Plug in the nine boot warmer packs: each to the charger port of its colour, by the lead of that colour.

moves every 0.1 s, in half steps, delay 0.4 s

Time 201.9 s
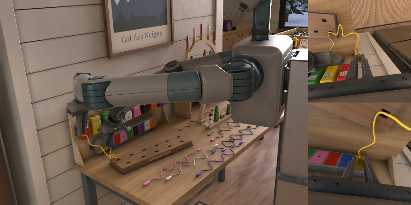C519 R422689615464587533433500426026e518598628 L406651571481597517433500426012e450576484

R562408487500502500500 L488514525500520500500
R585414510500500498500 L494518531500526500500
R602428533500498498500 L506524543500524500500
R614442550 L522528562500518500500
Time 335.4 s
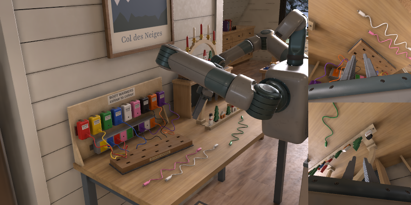C519 R582662704498593537400500495026e656577710 L545663633461592499502500400027e508572585

R587534526506516499500e591518501 L580536491501454494500
R587536526504514499500e591520497 L580536491503454494500
R585538526504514499500 L580538493503454494500
R583540526504516499500 L578538493503452494500
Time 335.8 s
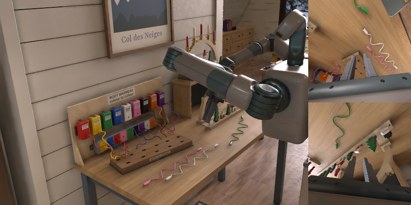C519 R598667708502591540400500504026e670581711 L559668631465593489530500405027e516577595

R579542525506516499500e588546492 L576540495503452494500
R574542523506516499500e582550489 L569540496505452495500
R566542519507516497500 L561542497505454495500
R554544518507516497500 L551542497505454495500
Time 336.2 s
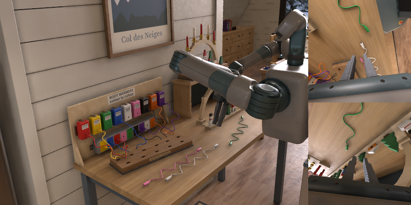C519 R614673713505590543401500513026e683585711 L573674629472594481555500417027e523582602

R540542514507516497500 L539540497505456495500
R527542510507514497500 L526540500505458495500e513514510
R517540506504512499500 L516540500505464497500e505510505
R508538503504510499500 L508540501505470497500e505516505
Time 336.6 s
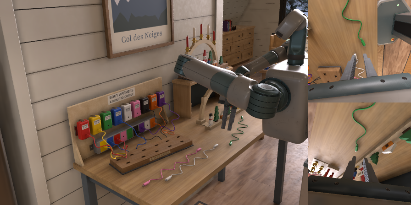C519 R626680717510589545402500522026e692593710 L585681629480595477577500436027e527588606

R504536501 L504538501504478499500
R500532500502504498500 L500534500502486498500
R500524500 L498524500
hold
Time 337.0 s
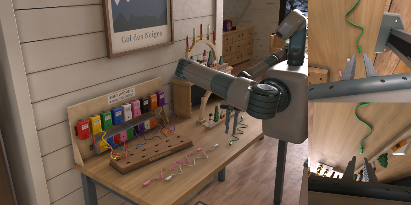C519 R630687718515587547405500530026e692596711 L589687628488596476589500455027e527593607

hold
hold
hold
hold
